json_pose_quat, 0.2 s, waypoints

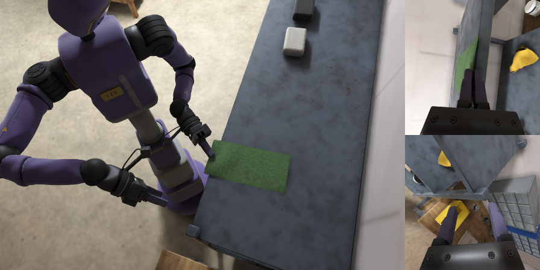R 428 -16 1489, 52 57 -64, 68 17 71, 48. L 347 164 1406, 98 13 -17, -15 -17 -97, 3. Camera 644 88 2189, -42 10 -90, 43 90 -11
{"right": {"position": [0.428, -0.016, 1.489], "rotation": [0.074, 0.490, 0.760, 0.420], "gripper": 0.048}, "left": {"position": [0.347, 0.164, 1.406], "rotation": [0.451, -0.612, 0.460, -0.459], "gripper": 0.003}}

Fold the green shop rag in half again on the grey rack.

{"right": {"position": [0.427, -0.016, 1.488], "rotation": [0.074, 0.491, 0.761, 0.419]}, "left": {"position": [0.346, 0.163, 1.403], "rotation": [0.447, -0.616, 0.462, -0.456], "gripper": 0.001}}
